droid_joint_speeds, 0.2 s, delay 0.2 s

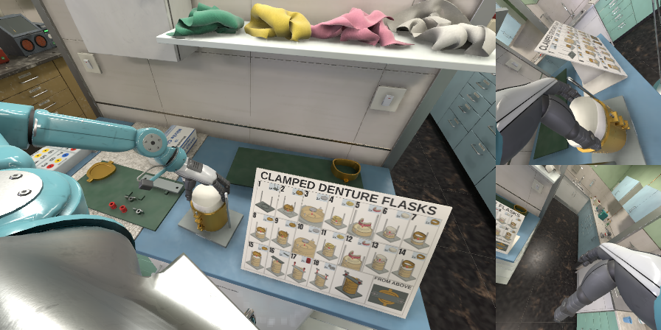R joints 68 109 -16 111 111 -98 15, 251 -468 548, 0 0 -100, 100 1 0, 96, tips 15 -12 123, 21 106 124, 4 106 125. L joints 76 99 -107 118 107 -28 -50, 305 391 142, 4 0 -100, -67 74 -2, 85, tips 16 5 125, 24 -94 126, 6 -96 125. Torso joints 490. Base. Head 40 44. Camera 85 53 641, 55 46 -70, 64 -77 0

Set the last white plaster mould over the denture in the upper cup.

[-0.02, -0.01, 0.02, 0.00, 0.00, 0.00, 0.01, 0.00, 0.000, 0.000, 0.000, 0.000, 0.000, 0.000, 0.000, 0.000, 0.000, -0.01, -0.02, -0.02, -0.03, 0.02, 0.02, -0.03, 0.27, 0.000, 0.000, 0.000, 0.000, 0.000, 0.000, 0.000, 0.000, 0.000, 0.000, 0.000, 0.000, 0.00, 0.00, 0.00]
